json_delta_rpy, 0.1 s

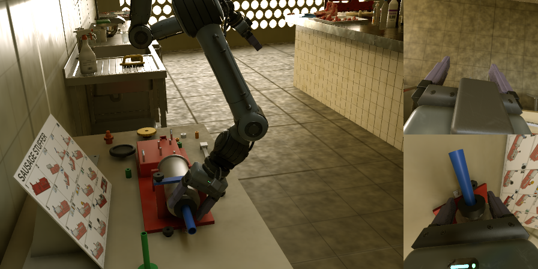R 21 -520 73, -57 10 -82, -82 0 57, 74. L 466 275 347, 64 6 -77, -3 -99 -10, 94. Base. Camera -101 -1440 643, 17 91 -37, 98 -20 -4

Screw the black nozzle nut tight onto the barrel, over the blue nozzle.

{"right": {"position": {"x": -0.2, "y": -0.4, "z": -0.3}, "rotation": {"roll": -0.1, "pitch": -5.0, "yaw": 0.0}}}
